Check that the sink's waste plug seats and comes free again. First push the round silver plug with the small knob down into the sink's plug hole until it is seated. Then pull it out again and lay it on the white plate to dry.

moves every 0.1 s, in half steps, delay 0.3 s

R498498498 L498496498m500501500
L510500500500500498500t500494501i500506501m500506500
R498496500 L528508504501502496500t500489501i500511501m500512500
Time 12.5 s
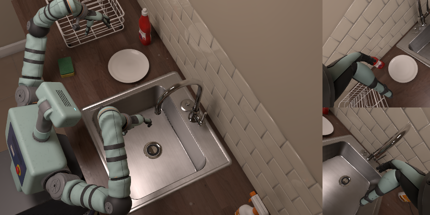C561 R487826403500600500589500546081t513490603i518589604m503590605e475819328 L443806507500600500411500454081t513510603i518411604m503410605e376816515

L550516506503502495500t500489501i500512501m500512500
L568522508503502495500t500491500i500508500m500507500
R498498498 L580528510504504493500t500489501i500506501
L589530512504504491500t500499500i500501500m500502500
L596532511504504489500t500497500i500501500
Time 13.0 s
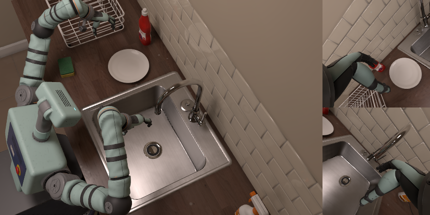C561 R487826403500600500589500546081t513490603i518589604m503590605e475819328 L452809508503600501411503455065t513500605i518423606m504422605e380818516

L598532512504504489500t501484498i500510499m500506499
L596534508504504489500t500500499i500500499m500503500
L594536499505504487500t500494500i500503500m500504500
L591540484505504487500t499508500i500496500m500500501
L586542467505504487500
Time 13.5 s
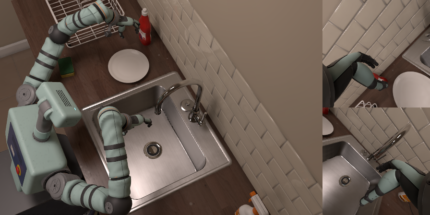C561 R487826403500600500589500546081t513490603i518589604m503590605e475819328 L478818512510599504410511458046t513487605i518431606m504427605e397826515

L578542449507504487500m500499500
L567542432507506487500
L557542422505506487500
L548542416504504489500
L544542413502504488500
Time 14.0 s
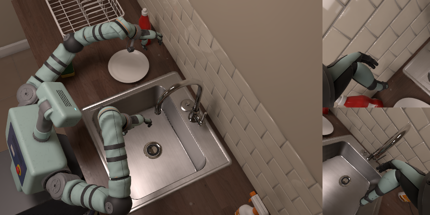C561 R487826403500600500589500546081t513490603i518589604m503590605e475819328 L503830504521597508410522463053t512493604i518427605m504428605e412833509

L544542413502504488500
L542540413504504491500
L542542413504504491500
L544542415504504489500
L545544419502506490500
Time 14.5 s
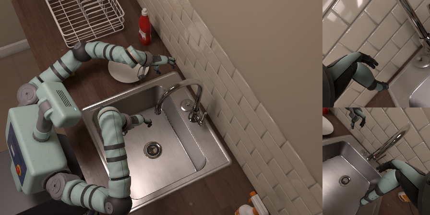C561 R487826403500600500589500546081t513490603i518589604m503590605e475819328 L518843481531594511411533468054t512494604i518427605m504427605e422840502

L546546436502504492500
L543546458502502492500
L535540481
L523532497500502498500
L511518504
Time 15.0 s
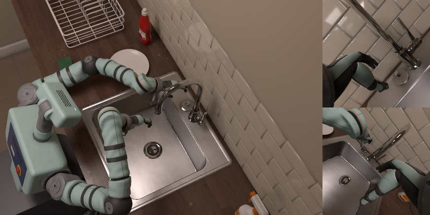C561 R488826402500600500589500546081t513490603i518589604m503590605e475819328 L532856460539591513413541472054t512494604i518427605m504427605e433846489

L503504505
hold
hold
hold
hold
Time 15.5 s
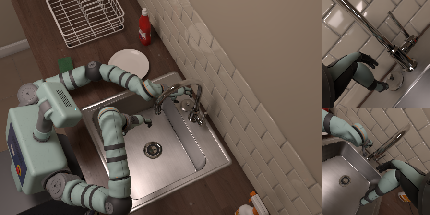C561 R487826403500600500589500546081t513490603i518589604m503590605e475819328 L537862459540591513413542473054t512494604i518427605m504427605e436851484

hold
L493494503
L491494502
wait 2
L504504501499494504500t500497500i500501500m500502500
L510510500496490507500t500492500i500507500m500507500
L515516499496486509500t500487500i500512500m500512500
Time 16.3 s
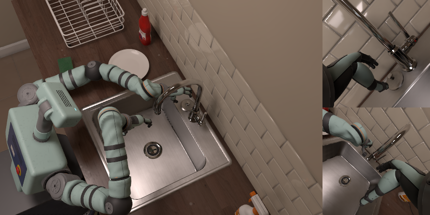C561 R487826403500600500589500546081t513490603i518589604m503590605e475819328 L536862459540591512413542473054t512494604i518427605m504427605e436851485

L516520499496484511500t500488500i500512500m500512500
L516524501496484511500t500489500i500512500m500512500
L514526501496486509500t500490500i500511500m500510500
L506528501499490506500t500495500i500506500m500505500
L498528502t500497500i500504500m500504500
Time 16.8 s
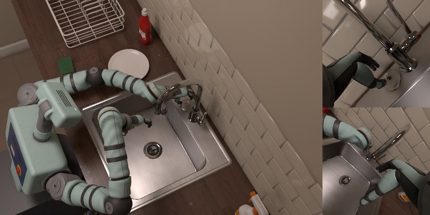C561 R488826403500600500589500546081t513490603i518589604m503590605e475819328 L540866459532594513414534463033t512483604i518438605m504438605e439851475

L495520503i500503499m500501499
L494512501t501494498i500507498m500504499
L494504501t501493498
Lt501491498i499508498m500505499
Lt501492498i499509497m500505498
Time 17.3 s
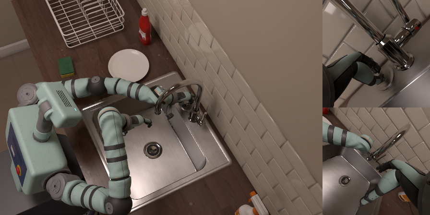C561 R487826403500600500589500546081t513490603i518589604m503590605e475819328 L543874460526596514415529456017t512476605i518447606m504446606e441853466

Lt501491497i499510497m500505498
L496496501t501490497m500506498
L494488499i499511497
L492476498i499509497m501505498
L490466500t501490497m501503498
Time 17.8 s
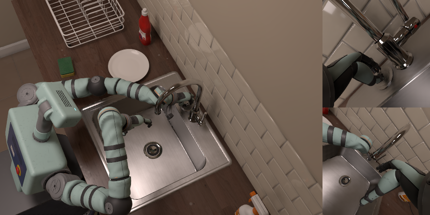C561 R487826403500600500589500546081t513490603i518589604m503590605e475819328 L543875460526596514415529456013t513473604i518448605m503447605e441853467

L488466498t501492498i500506498m501502499
L488470498t500493498
L490482500
hold
Lt501492498
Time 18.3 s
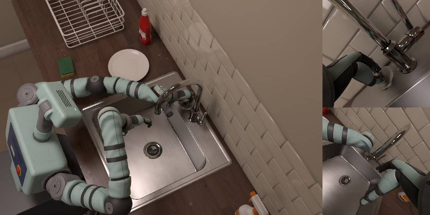C561 R487826403500600500589500546081t513490603i518589604m503590605e475819328 L542869459526596514415529456013t513475604i518449605m504448605e440850465

L494496501
hold
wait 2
L492498500
hold
L494496501
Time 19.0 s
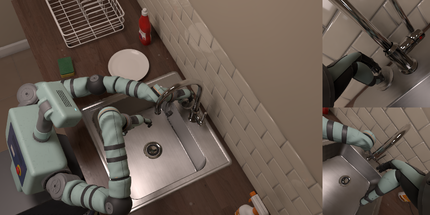C561 R487826403500600500589500546081t513490603i518589604m503590605e475819328 L542867459526596514415530456014t512475604i518449605m504448605e440849465

hold
hold
Le499490494
Le497480493
L494496501e495476493
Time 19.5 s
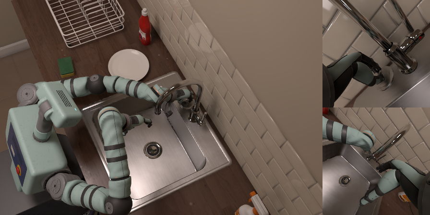C561 R488826403500600500589500546081t513490603i518589604m503590605e475819328 L541867459526596514415529456014t512475604i518449605m504448605e440849466

Le496478491
Le496482489
Le495480485
Le495482483
L492496500e497484483
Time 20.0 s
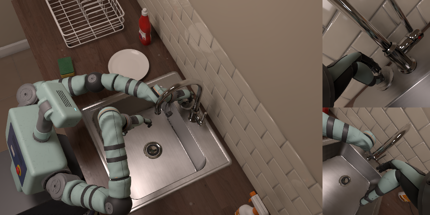C561 R487826402500600500589500546081t513490603i518589604m503590605e475820328 L541868459526596514415530456014t512475604i518449605m504448605e439844466

Le498492487
Lt502492498m500503499
hold
hold
L491496502
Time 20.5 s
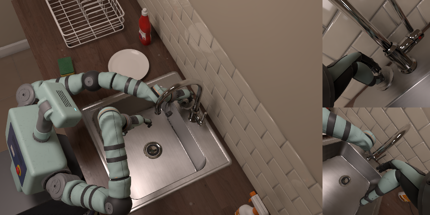C561 R487826402500600500589500546081t513490603i518589604m503590605e475820328 L541867459526595514415530456014t512475604i518449605m504448605e437837463

L476494507498502502500
L456492514497504504500
L434490521499506506500
L419490524498508508500
L406492521496510509500e444450576
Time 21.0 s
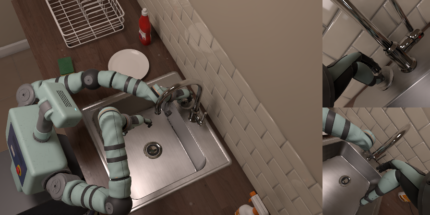C561 R488826402500600500589500546081t513490603i518589604m503590605e475819328 L540867459526596513415529457014t513475604i518449605m504448605e436835466

L400500512496514511500e441456568
L407518487497516516500
L424536460496516518500
L454548437495514515500
L477556422496514511500
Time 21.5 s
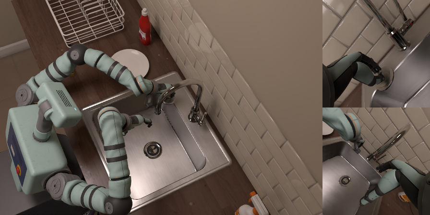C561 R487826403500600500589500546081t513490603i518589604m503590605e475819328 L518866464521597509410523464014t513475604i518449605m504448605e421820486

L489560416496512511500
L495560417498512510500
L496560418498512510500
L496560418496510509500e539534451
L497564424496510507500e536538452
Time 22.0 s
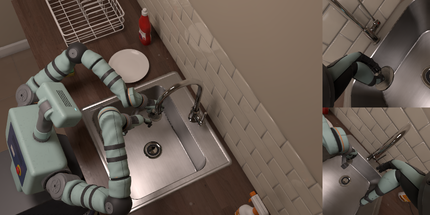C561 R488826403500600500589500546081t513490603i518589604m503590605e475820328 L506881446509600503403510476014t513475604i518449605m504448605e422821484

L497568434497510505500e535546460
L497566454497506504500e529544469
L497558477498502502500
L496542489
L496530497
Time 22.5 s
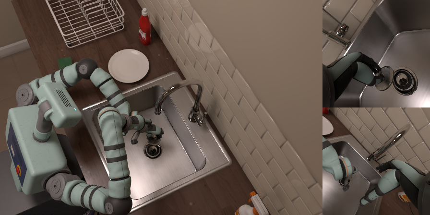C561 R487826402500600500589500546081t513490603i518589604m503590605e475819328 L506900425501600501401501486014t513475604i518449605m504448605e433830471

L498514502500502500500
hold
hold
hold
hold
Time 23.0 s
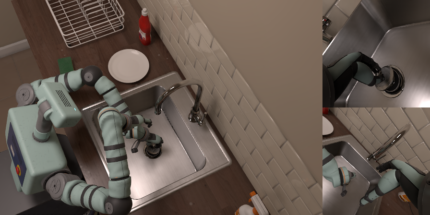C561 R488826403500600500589500546081t513490603i518589604m503590605e475819328 L506911421500600500401500487014t513475604i518449605m504448605e436836468

hold
L500496502
hold
L500496500
L498496500
hold
L498498502t500494499i500504499m500502500
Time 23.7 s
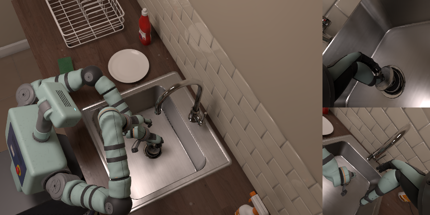C561 R488826403500600500589500546081t513490603i518589604m503590605e475819328 L507911421500600500401500487014t513475604i518449605m504448605e436836468

L498510502t500498500i500501500m500501500
L496520501t500501500i500499500m500499500
L496516501t500501500i500499500
L494506499t500502500i500498500m500498500
L492500498t500502500i500498500m500497500
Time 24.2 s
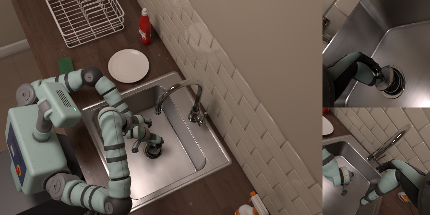C561 R487826403500600500589500546081t513490603i518589604m503590605e475819328 L507912421500600500401500487014t513475604i518449605m504448606e436837468

L492500500t500506500i500493500m500493500
L492502500t500507500i500492500m500493500
L492504500t500504500m500494500
L494506501
L494504501
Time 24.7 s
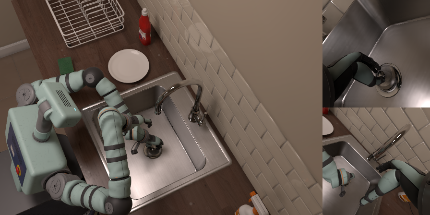C561 R487826403500600500589500546081t513490603i518589604m503590605e475819328 L506915421500600500401500487020t512478604i518446606m503445605e437838468

hold
hold
hold
L498500500
L498502500
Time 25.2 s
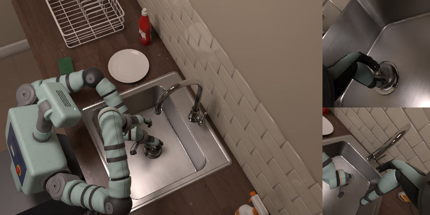C561 R488826403500600500589500546081t513490603i518589604m503590605e475819328 L505917421500600500401500487032t512483604i518438606m503438605e437839468

L498506500
L498510500
L498510500
L496512501i499500500
L496518501
L498520502t501500500i499500500
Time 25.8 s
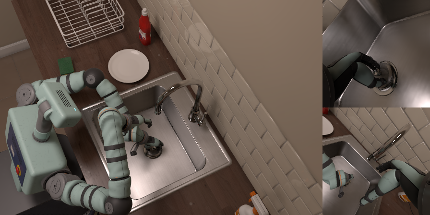C561 R487826403500600500589500546081t513490603i518589604m503590605e475819328 L505919421500600500401500487032t512483605i518439605m503438605e437840468

hold
L498520502
hold
hold
L496510501t502501501i500498500m500499500
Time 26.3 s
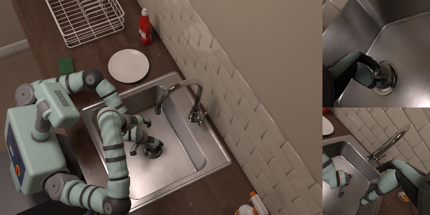C561 R487826402500600500589500546081t513490603i518589604m503590605e475819328 L505919421501600500401501487032t512483604i518438605m503438605e438841468

L496502501
L498496502m501499500
L496490501
L494490499
L496492499t499500500
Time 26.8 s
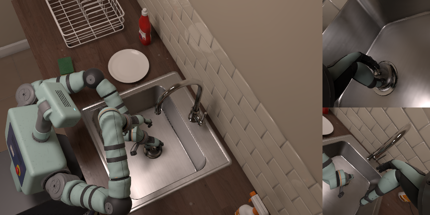C561 R488826403500600500589500546081t513490603i518589604m503590605e475820328 L505919421500600500401500487033t513483605i518438605m503438605e438841468

Lm499500500
Li500501500
hold
hold
hold
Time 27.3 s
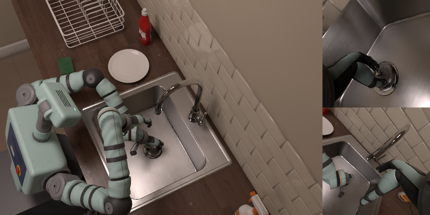C561 R487826402500600500589500546081t513490603i518589604m503590605e475819328 L505918421500600500401500487035t513484605i518437605m504437605e437840468

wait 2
L498500502t500493499i500505500m500505500
L500502502t500488499i500511500m500511500
Lt500494499i500502500m500501500
Lt501484495i500509497m500504498
L498498502t500499500i500503500m500504500
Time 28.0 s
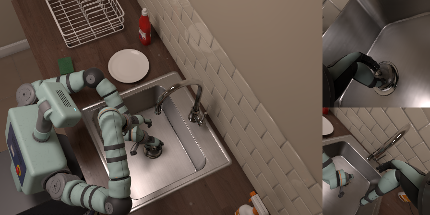C561 R487826403500600500589500546081t513490603i518589604m503590605e475819328 L505918421500600500401500487029t513481605i518440605m503440605e437840468

Lt500505501m500504501
Li500497501m500503501
Lt501494499i500504499m500501499
Lt502479493i499513495m501505497
L496496499t504467485i499522491m501510495
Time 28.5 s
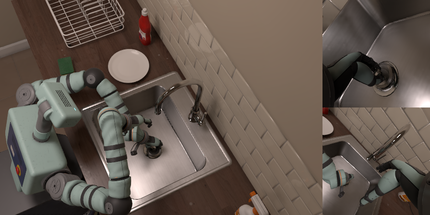C561 R487826402500600500589500546081t513490603i518589604m503590605e475819328 L505918421500600500401500487017t513476604i518446605m503446605e437840468

hold
L498494500t503476488
Lt504480491i493516494m500507498
Lt505484493i492511496m500505498
L498496502t504489496i493508497m500502499
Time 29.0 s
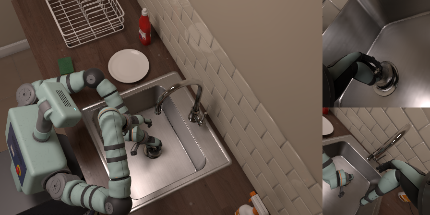C561 R487826403500600500589500546081t513490603i518589604m503590605e475819328 L505918421500600500401500487004t511467602i525451604m504451603e437840468

L495490503t504494499i496507498m501499501
L491484502t503499500i497504499m501497502e498492500
L489486504t502500500i498503499e496488501
L489492506t501501500i498503499m501496501
L491496504t500501500i498503499m501497501
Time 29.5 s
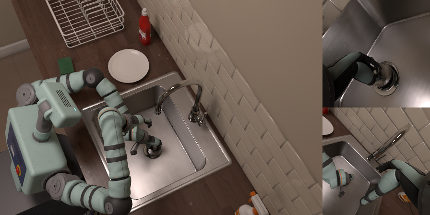C561 R488826403500600500589500546081t513490603i518589604m503590605e475819328 L505917421500600500401500487006t511469603i520448605m503452603e437840468

Lt499499500i498504499
Lt500495499i499506499m500501500
Lt500492497i499507498
L496496499i499506498m500502499
L495498495t500494498i499505498
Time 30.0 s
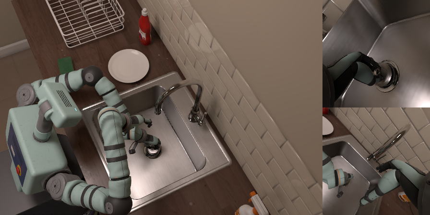C561 R487826403500600500589500546081t513490603i518589604m503590605e475820328 L504916422500600500401500487011t511472604i519447605m503449605e436837469

L492500490
L495500495t500492498
L500502502i499506498
L501504504t500491497m500503499
L501502504
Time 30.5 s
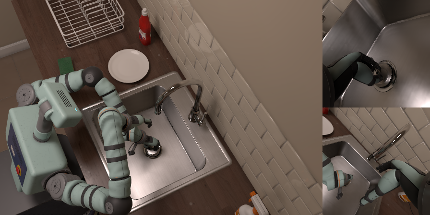C561 R488826403500600500589500546081t513490603i518589604m503590605e475820328 L503917420500600500401500488010t510471603i519448605m503449605e436837468

L500500502t501492498
Lt501493498
L498498502
Li500505499
Lt500493498m501502499
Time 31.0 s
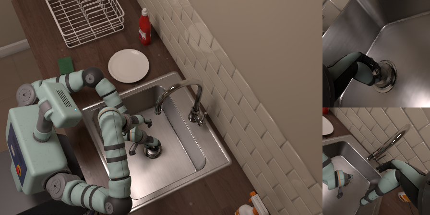C561 R488826403500600500589500546081t513490603i518589604m503590605e475820328 L504918421500600500401500487009t509470603i518448605m503449605e437838468

L496498499
L496500497t501494498
L496504497i499504499
L496508497
L496510499t501493498m500503499
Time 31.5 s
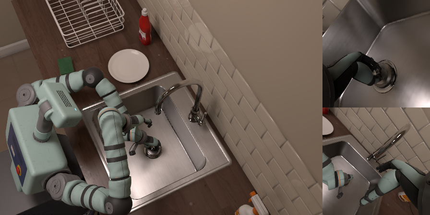C561 R488826403500600500589500546081t513490603i518589604m503590605e475820328 L504918421500600500401500487009t509470603i519449605m503449605e437838468

L496514499t502491497i499504499
L496516499t502490497i499505499m500504499
L496520499t505490497i499508498
hold
hold
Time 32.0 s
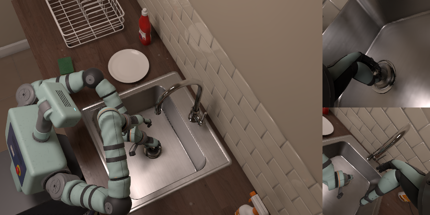C561 R487825402500600500589500546081t513490603i518589604m503590605e475820328 L504919420501600500401501487008t508470603i519449604m503449604e437839468

L496512499t503495499i499504499m500502500
L496504499t500499500i500499500m500499500
L496500499t500501500
L496498499t500502500i500498500m500498500
Lt500503500i500497500m500497500
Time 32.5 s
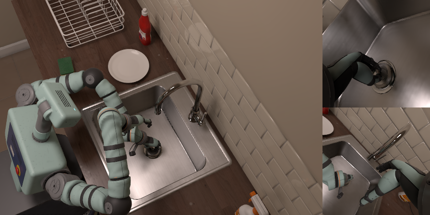C561 R487826403500600500589500546081t513490603i518589604m503590605e475820328 L504919420500600500401500487008t508470603i518450604m503449604e437840468

L496496499t500504500i500496500m500496500
L496494501t502510501i500490501m500491501
L498490502t504512501i499489501m501489501
Lt504509501i499489501m501489501
Lt503504501i499496501
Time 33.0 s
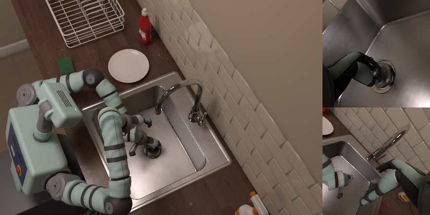C561 R488826403500600500589500546081t513490603i518589604m503590605e475820328 L504919420500600500401500487013t508473603i519447604m503447604e437839468

Li500501501m500500501
Li500503500m500503500
Lt500499500i500503500
L500498502m500502500
L503498505
